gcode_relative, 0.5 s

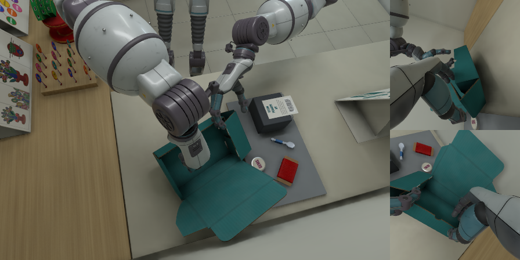R 809 56 1001, -37 -35 -86, 69 51 -50, 33, tips 22 31 153, 30 86 154, 6 84 154. L 690 205 979, 63 30 -72, -62 75 -23, 94, tips 21 -1 153, 29 -114 154, 6 -115 154. Base. Camera 1036 75 1633, -40 2 -92, -4 100 4

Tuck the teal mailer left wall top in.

T1 G91 G1 X-16.8 Y-12.1 Z-30.5 A-0.2 B-0.1 C-0.3 S26.2
T1 M100 (thumb) 0.1 3.4 -0.5
T1 M100 (index) 0.0 -3.0 -0.5
T1 M100 (middle) 0.0 -0.9 -0.5
